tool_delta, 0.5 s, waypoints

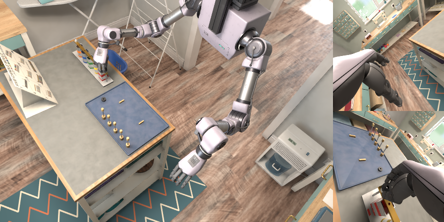R -283 1157 1103, 0 100 1, -22 1 -98, 22, tips 14 29 124, 22 67 125, 5 65 125, -11 40 60, -27 38 55. L 165 1000 394, 0 100 0, 81 0 59, 96, tips 15 12 123, 26 -105 124, 5 -106 125, -16 -106 122, -40 -102 103. Base. Camera 1292, 7 82 57, 100 -9 0

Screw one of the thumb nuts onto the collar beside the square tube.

R500502500499500625485t502511497i499493498m500492497r500501496l500502496 L500500500500500500500
